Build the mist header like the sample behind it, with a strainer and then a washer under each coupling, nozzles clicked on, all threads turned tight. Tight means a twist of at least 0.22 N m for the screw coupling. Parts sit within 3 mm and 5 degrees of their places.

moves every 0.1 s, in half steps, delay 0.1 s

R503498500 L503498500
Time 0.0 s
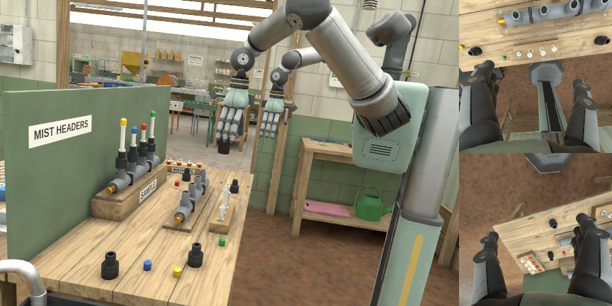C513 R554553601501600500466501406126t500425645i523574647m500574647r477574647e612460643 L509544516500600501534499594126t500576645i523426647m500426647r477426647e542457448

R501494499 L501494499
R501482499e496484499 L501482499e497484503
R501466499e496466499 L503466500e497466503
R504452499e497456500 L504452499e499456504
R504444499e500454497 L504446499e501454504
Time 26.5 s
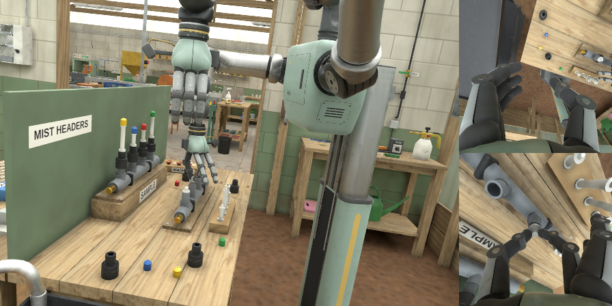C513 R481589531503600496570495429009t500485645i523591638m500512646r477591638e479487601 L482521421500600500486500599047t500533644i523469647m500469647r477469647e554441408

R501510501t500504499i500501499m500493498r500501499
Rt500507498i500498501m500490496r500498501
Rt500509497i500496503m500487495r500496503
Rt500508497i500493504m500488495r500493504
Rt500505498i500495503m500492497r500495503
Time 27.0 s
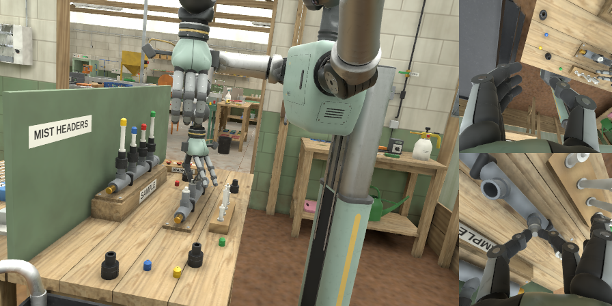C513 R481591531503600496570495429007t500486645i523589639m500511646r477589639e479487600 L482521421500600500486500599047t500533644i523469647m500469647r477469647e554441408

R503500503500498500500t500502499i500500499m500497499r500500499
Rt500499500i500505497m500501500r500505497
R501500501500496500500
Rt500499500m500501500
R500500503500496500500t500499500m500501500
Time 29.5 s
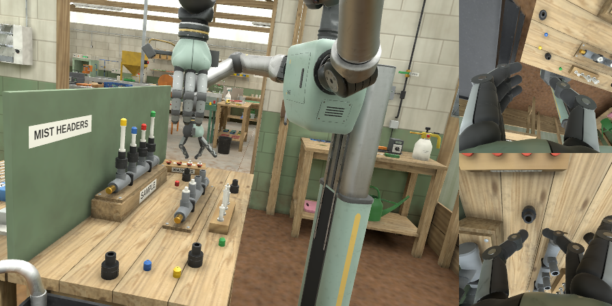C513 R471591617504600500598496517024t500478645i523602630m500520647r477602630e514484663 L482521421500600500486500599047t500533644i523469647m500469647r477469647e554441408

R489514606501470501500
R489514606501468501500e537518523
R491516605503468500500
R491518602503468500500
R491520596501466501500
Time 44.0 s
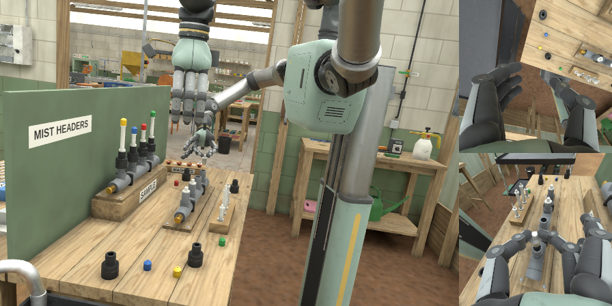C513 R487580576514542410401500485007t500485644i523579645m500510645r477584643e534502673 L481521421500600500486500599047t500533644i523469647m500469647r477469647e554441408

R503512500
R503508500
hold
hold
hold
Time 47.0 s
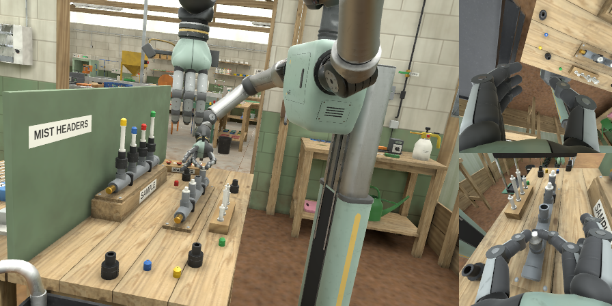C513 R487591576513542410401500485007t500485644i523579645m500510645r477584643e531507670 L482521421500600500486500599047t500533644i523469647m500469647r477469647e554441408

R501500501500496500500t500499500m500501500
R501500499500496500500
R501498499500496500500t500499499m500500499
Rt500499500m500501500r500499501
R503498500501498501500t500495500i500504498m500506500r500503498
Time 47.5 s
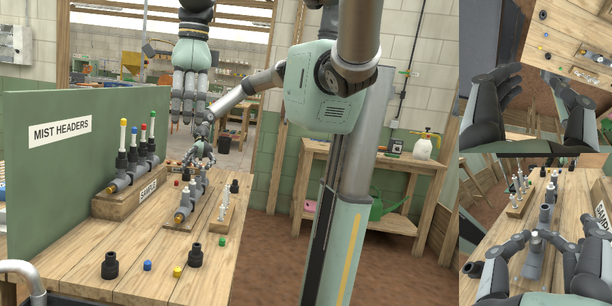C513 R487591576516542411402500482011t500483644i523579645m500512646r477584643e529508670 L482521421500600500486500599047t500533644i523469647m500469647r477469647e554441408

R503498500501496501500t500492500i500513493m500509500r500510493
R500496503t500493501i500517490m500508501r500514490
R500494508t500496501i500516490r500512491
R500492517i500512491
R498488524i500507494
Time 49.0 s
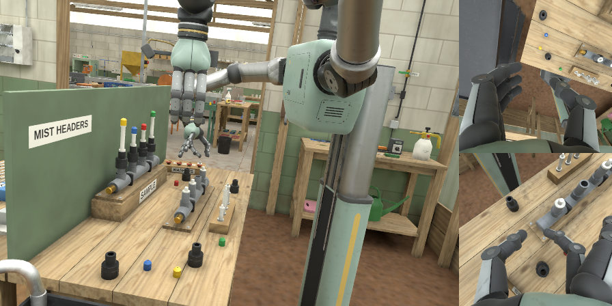C513 R483585607550577461441497419027t500476645i523602629m500521647r477602629e508491658 L481521421500600500486500599047t500533644i523469647m500469647r477469647e554441408

R496514607522422540500e489440491
R496518610517422543500e520462517
R496522607508424545500e552488541
R496526610502422545500
R498528606497424545500
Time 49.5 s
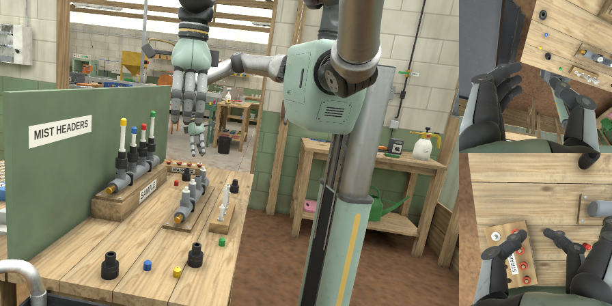C513 R481591637527596499511496401027t500476645i523602629m500521647r477602629e518483666 L482521421500600500486500599047t500533644i523469647m500469647r477469647e554441408

R499528602490424544500
R501530592487426535500
R498530572491432520500e562530523 Le494500503
R497524548499448507500
R498512521501472501500
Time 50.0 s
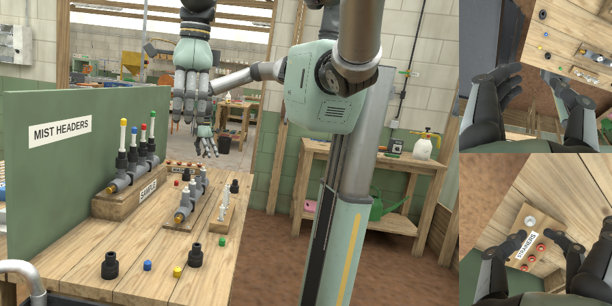C513 R480599659503600498568496426027t500476645i523602629m500521647r477602629e539490676 L482521421500600500486500599047t500533644i523469647m500469647r477469647e554441408

hold
hold
hold
hold
R503520497t500501500m500499500
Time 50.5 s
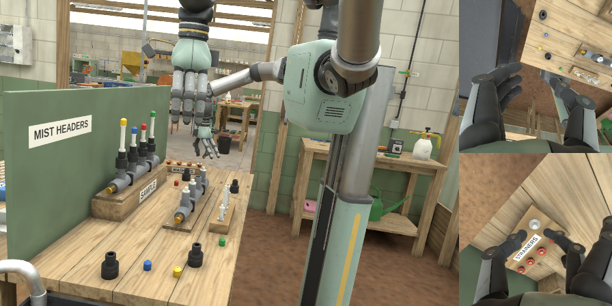C513 R479600659503600498571497429027t500476645i523602629m500521647r477602629e539490676 L482521421500600500486500599047t500533644i523469647m500469647r477469647e554441408

R500542494499500501500t500502499m500497499
R499540496t500506498i500497503m500491497r500497502
R501528499t500501500i500500501m500499500r500501500
R503514500t500504499i500498502m500494498r500499501
R504502499t500499501i500501499m500504502r500502498
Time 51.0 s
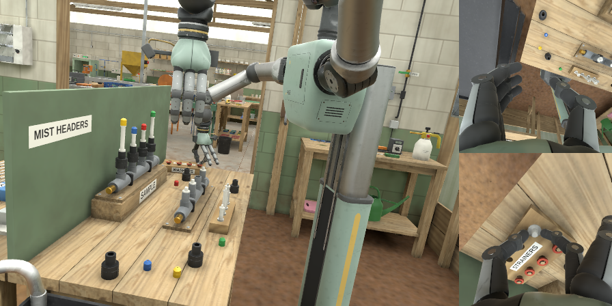C513 R479608659502600498571497429019t500480644i523602630m500516646r477601630e535491675 L481521421500600500486500599047t500533644i523469647m500469647r477469647e554441408

Rm500503501r500501499
Ri500504497
Rt500498501i500503497m500499500
Rm500495500
R500500500500498500500
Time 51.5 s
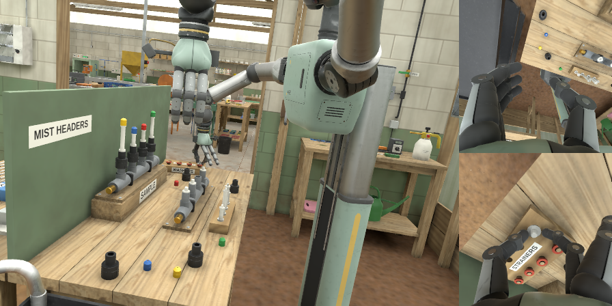C513 R479608658502600498571497429020t500479644i523602629m500517646r477602629e535491675 L482521421500600500486500599047t500533644i523469647m500469647r477469647e554441408

R500500500500496500500m500496500
Rt500502500i500500501m500497499r500500501
R501500499500496500500t500507499i500496504m500492497r500497503
Rt500511497i500494505m500486494r500494505
R501500499499496499500t500512496i500492506m500485493r500494505
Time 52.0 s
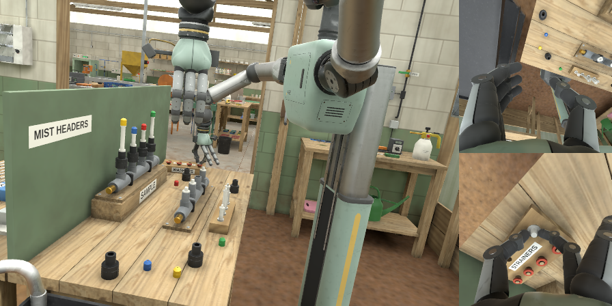C513 R479608658502600498573497431011t500483644i523600632m500511645r477600631e535491675 L482521421500600500486500599047t500533644i523469647m500469647r477469647e554441408

R503496500i500493505m500486494r500494505
R503482500500498500500i500494505r500494505
R503462497t500509497i500493504m500485494r500493505
R503446492500496500500t500509497i500493504m500484493r500493505
R502436479500492500500i500494504r500494504
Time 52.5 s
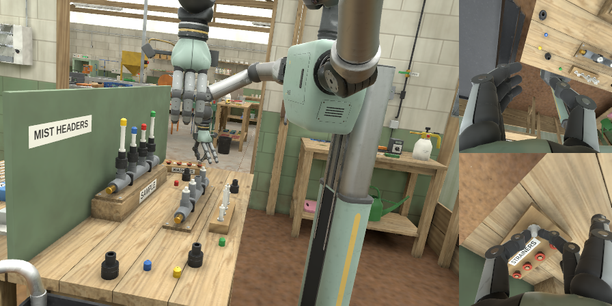C513 R479601658502600497575497434009t500485643i523588640m500512646r477591639e538490676 L482521421500600500486500599047t500533644i523469647m500469647r477469647e554441408

R503436452500486500500t500509497i500493504r500494504
R505442425500484500500
R505450408500484500500
R507456401500484500500i500496502m500483492r500499500
R507462398499484499500
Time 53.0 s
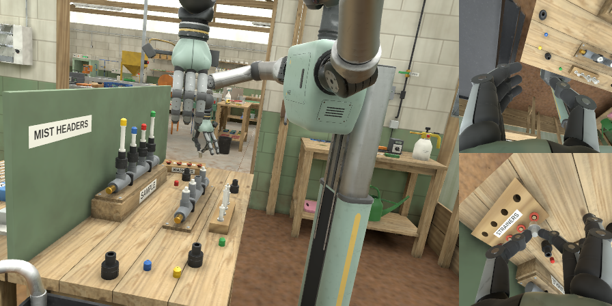C513 R480587638502600498583497445009t500486643i523581644m500512646r477585643e536488675 L482521421500600500486500599047t500533644i523469647m500469647r477469647e554441408

R507466398499484499500
R507470401500486500500i500498501r500497501
R507470398500486500500
R507472398499486499500r500496502e428480458
R507476395499486499500i500499500r500496502e421472448
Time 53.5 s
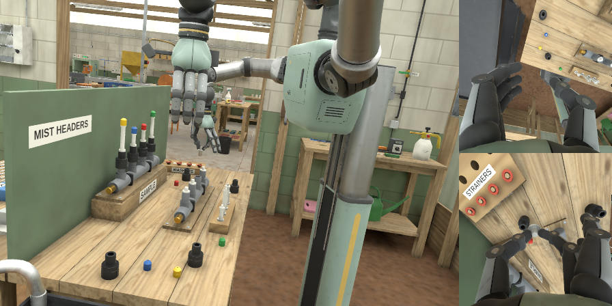C513 R481578611503600499590497457009t500485644i523579645m500512646r477581643e520484667 L482521421500600500486500599047t500533644i523469647m500469647r477469647e554441408

R507478395500486500500e421466446
R508480397500486500500e421470434
R507482398499486499500e424462426
R507484395497486500500e429466419
R507486395499484501500e431474410
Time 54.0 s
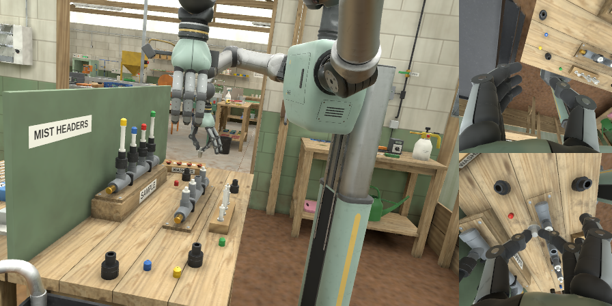C513 R483574583503600499595497469009t500485644i523578645m500512646r477579645e500475649 L482521421500600500486500599047t500533644i523469647m500469647r477469647e554441408

R508492397500484500500e436488409
R507500398499484499500e443496405
R507506401499484499500e450502406
R505514425499486501500e465506428
R505518451499488501500
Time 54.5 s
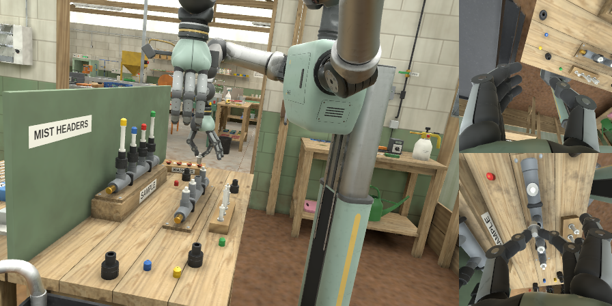C513 R484575557503600500599497484009t500485644i523578645m500512646r477579645e485474624 L481521420500600500486500599047t500533644i523469647m500469647r477469647e554441408

R506514477
hold
hold
hold
hold
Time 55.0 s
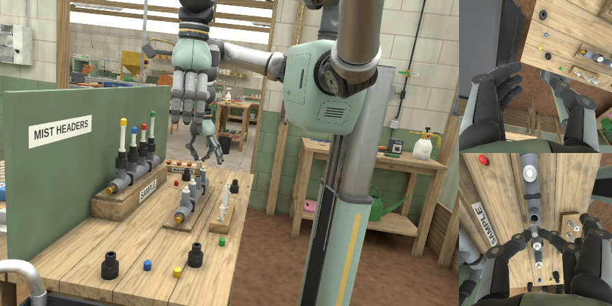C513 R485576554503600499599497486009t500485644i523578645m500512646r477579645e484475621 L482521421500600500486500599047t500533644i523469647m500469647r477469647e554441408

hold
R500498503
hold
hold
hold
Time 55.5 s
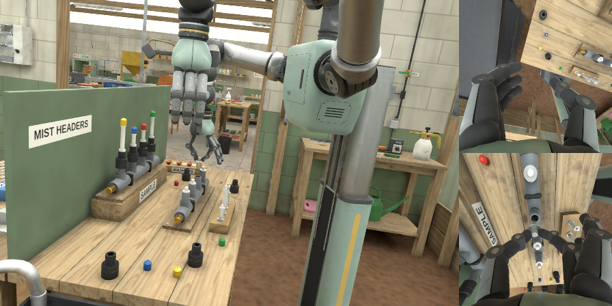C513 R484576554503600499599497486009t500485644i523578645m500512646r477579645e484475621 L482521421500600500486500599047t500533644i523469647m500469647r477469647e554441408

R503518503496500496500
R504536504493500493500
R503536506494500494500
R501528504
R504524501
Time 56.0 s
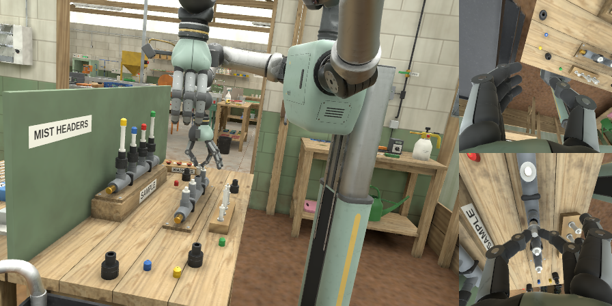C513 R485584554507600496599492486009t500485644i523578645m500512646r477579645e484480623 L481521421500600500486500599047t500533644i523469647m500469647r477469647e554441408

R503522500
R501520501
R501520501
R501520501
R503518503
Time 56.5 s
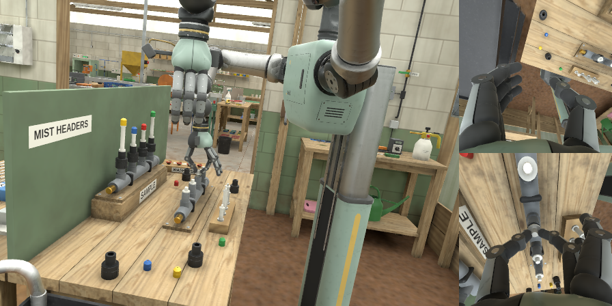C513 R485590554507600496599492487009t500486643i523578645m500512646r477579645e483484622 L482521421500600500486500599047t500533644i523469647m500469647r477469647e554441408

R503510503
hold
R500502503
Rt500509497m500486494r500499500
hold
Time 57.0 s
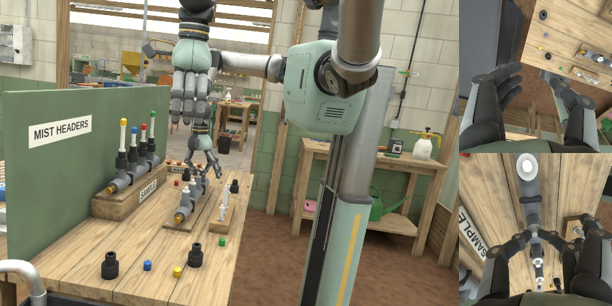C513 R485591554507600496599492487007t500485644i523578645m500510645r477578645e483485622 L482521421500600500486500599047t500533644i523469647m500469647r477469647e554441408

Rt500499502i500504498m500496500r500504498
Rt500478507i500512494m500520506r500512494
Rt500456506i500514492m500548505r500516490
Rt500447502i500517489m500553504r500517489
Rt500457496i500513491m500542497r500515489
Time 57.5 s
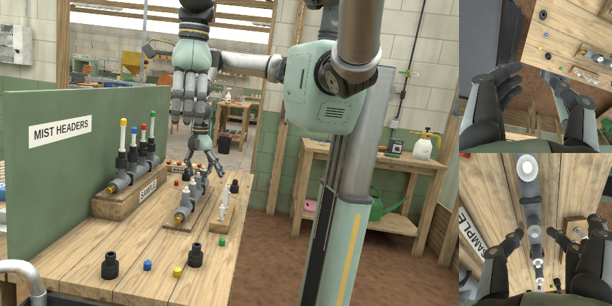C513 R485591554507600496599492486077t500453652i523592638m500548653r477592637e483485622 L482521421500600500486500599047t500533644i523469647m500469647r477469647e554441408

Rt500472493i500510492m500526494
Ri500506495
hold
R503496503t500498499m500501499r500501499
R503480503t500503499m500496499
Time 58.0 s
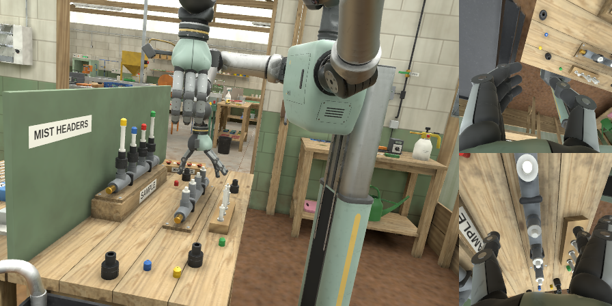C513 R485591554507600496599492487126t500426645i523600631m500573647r477602630e483485622 L482521421500600500486500599047t500533644i523469647m500469647r477469647e554441408

R501464507500504500500t500507500m500492500
R500468531501512501500t500509500m500490500
R501482558501520501500t500510500m500489500e522484551
R498494583501524501500t500509500m500489500
R496504599501524501500t500507499m500489499
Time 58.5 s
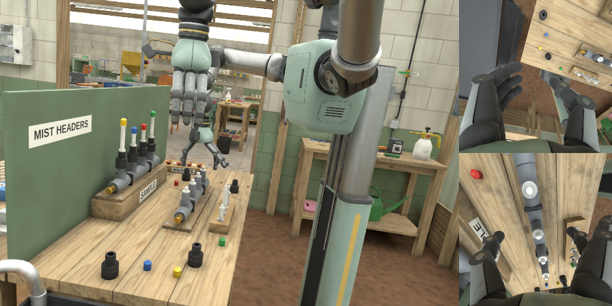C513 R484585565505600496596494474102t500438646i523601631m500558647r477602629e488481633 L482521420500600500486500599047t500533644i523469647m500469647r477469647e554441408

R496512607501524501500t500506499m500489500
R496512607501524501500t500506499m500489499
R498514606501522501500t500507500m500488495
R498514603501522501500t500508500m500488490e566506570
R496516605501522501500t500509500m500489487e567506563
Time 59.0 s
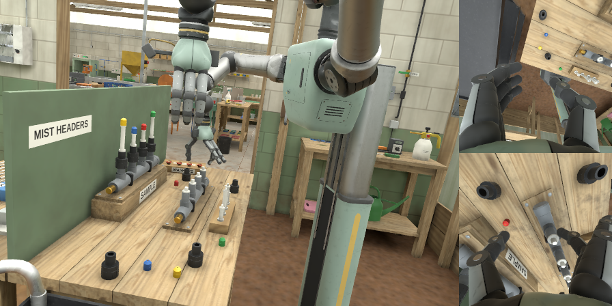C513 R483589593504600496588495453075t500447645i523601631m500540642r477602629e506483656 L482521421500600500486500599047t500533644i523469647m500469647r477469647e554441408

R496518605501522501500t500509498m500490489e566510553
R498518603503522500500t500509494m500490493
R496520602503522500500t500509491m500490497
R496522599503522500500t500509488m500494499
R498524600504522501500t500510488m500495500
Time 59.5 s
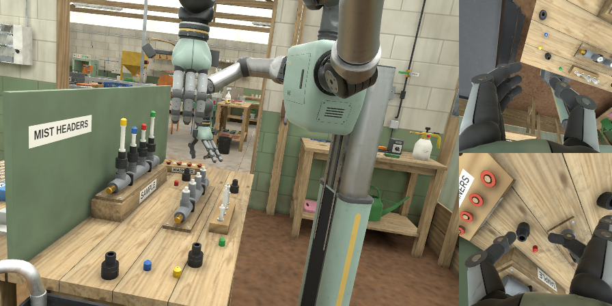C513 R481594621503600496577496436046t500461637i523601631m500525631r477602629e524487670 L482521421500600500486500599047t500533644i523469647m500469647r477469647e554441408

R496526602503524503500t500510492
R498528595503524503500t500508496m500498500
R499526574503522500500t500507499
R500522551503516500500t500506501
R500512525501510501500t500505500m500498499
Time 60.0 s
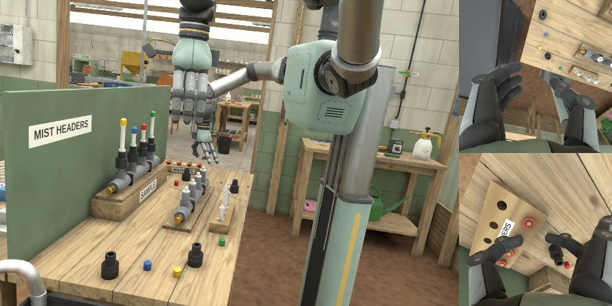C513 R480602643502600498562497422032t500473629i523601631m500522631r477602629e533490674 L482521421500600500486500599047t500533644i523469647m500469647r477469647e554441408

Rt500506499i500499500m500494498r500497503
R501498499t500501500i500502498m500499500r500501500
Rt500500499i500502498m500498499r500500501
Rt500499500m500503501r500501499
Ri500504496
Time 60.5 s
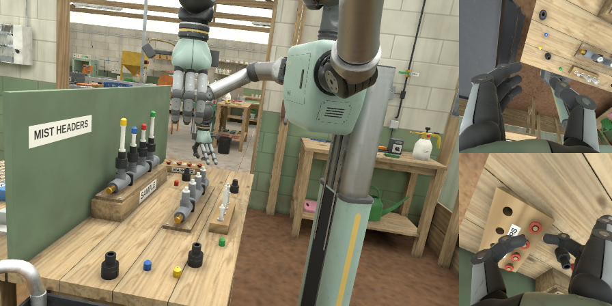C513 R480602644501600498561498421026t500476628i523599632m500519630r477602630e534490674 L482521421500600500486500599047t500533644i523469647m500469647r477469647e554441408

R503498497
R503498494i500503498
hold
Ri500504496
Ri500502498
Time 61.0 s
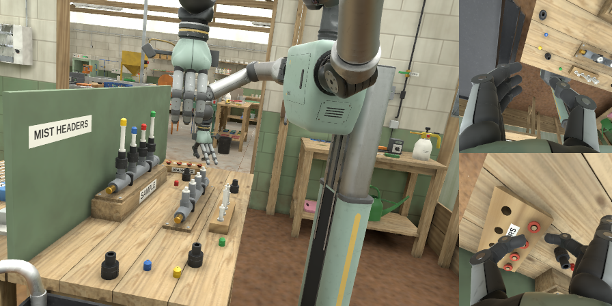C513 R480602643501600498561498421028t500476628i523601630m500522631r477603629e534490674 L482521421500600500486500599047t500533644i523469647m500469647r477469647e554441408

hold
R501510501
R501530501
R501538501501500499500
R501532501
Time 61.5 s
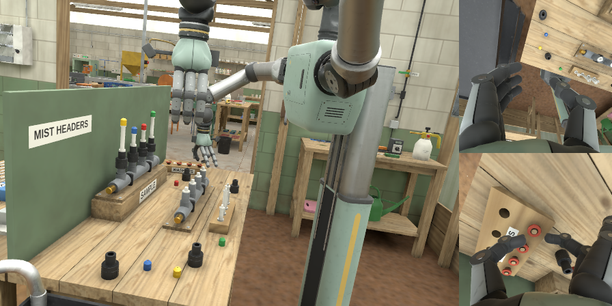C513 R480608644502600499561498421028t500476628i523603629m500522631r477603629e531491673 L482521421500600500486500599047t500533644i523469647m500469647r477469647e554441408

R500518500
R503506500
hold
hold
hold
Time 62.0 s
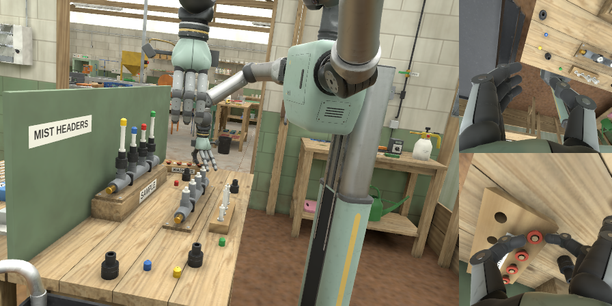C513 R480610644502600499561498421028t500476628i523603629m500522631r477603629e530492672 L482521421500600500486500599047t500533644i523469647m500469647r477469647e554441408

Rt500504500m500497500
R500496497500498500500t500505500m500495500
R500496497500496500500
Rt500504500m500495500
R503498500500496500500m500495500
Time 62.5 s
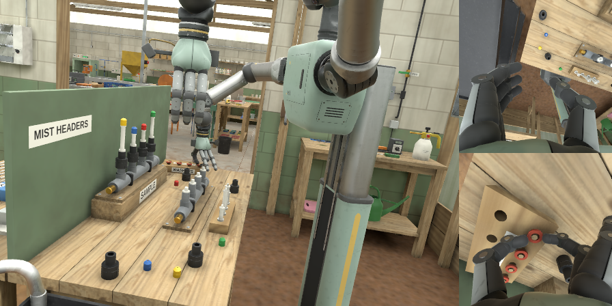C513 R479610643502600499562498422020t500480629i523603629m500518631r477603629e530492672 L482521421500600500486500599047t500533644i523469647m500469647r477469647e554441408

Rt500499500i500499501m500497499r500499501
R503500500500496500500t500501499i500494505m500495497r500495505
R503498500r500494505
R503480497501496501500t500504499i500494505m500495498r500494505
R502460490501492501500i500494505r500494505
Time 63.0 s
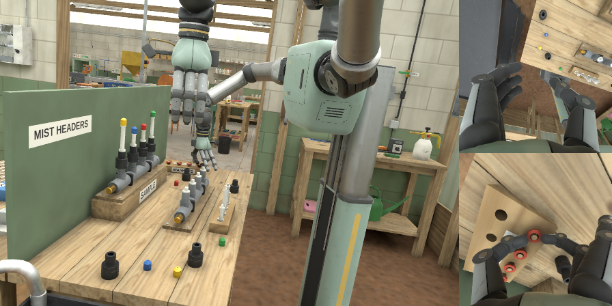C513 R480609643501600499565498424018t500480629i523597634m500515630r477595635e531492673 L481521421500600500486500599047t500533644i523469647m500469647r477469647e554441408

R506446463500484500500i500494505r500497502
R510442436500478500500t500504498i500493505m500495498r500498501
R509448418500478500500i500496503r500499501
R511456408500478500500r500497502
R512462404500478500500i500499501r500496503
